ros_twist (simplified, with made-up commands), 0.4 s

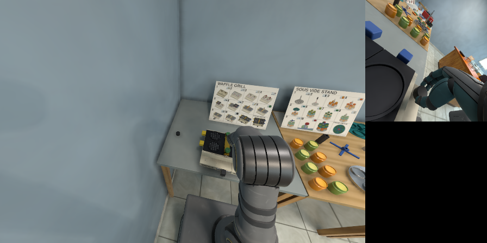R 358 -91 74, 0 -1 -100, -33 -94 1, 22, tips 13 20 104, 20 55 105, 4 55 105. Base. Camera 18 176 694, 69 15 -71, 21 -98 0

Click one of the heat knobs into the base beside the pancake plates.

twist: {linear: {x: 0.002, y: -0.001, z: -0.025}, angular: {x: -0.01, y: 0.04, z: 0.00}}
gripper: {position: 0.008}
thumb: {thumb_x: 0.000, thumb_y: 0.003, thumb_z: -0.001}
index: {index_x: 0.000, index_y: 0.000, index_z: 0.000}
middle: {middle_x: 0.000, middle_y: 0.000, middle_z: 0.000}
cmd_vel: {linear: {x: 0.000, y: 0.000}, angular: {z: 0.000}}
